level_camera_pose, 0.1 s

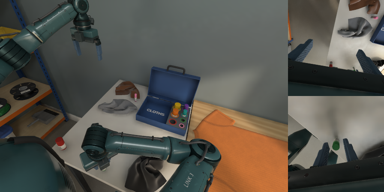R -135 549 248, -9 98 15, 83 -1 56, 36. L -252 295 647, 0 100 0, 94 0 -35, 110. Base. Camera 605, 3 64 77, 100 -5 0
R466637312491598515583499556036 L437574412500600500594500465110 B500500500

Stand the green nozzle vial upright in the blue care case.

R466637312491598515583499556032
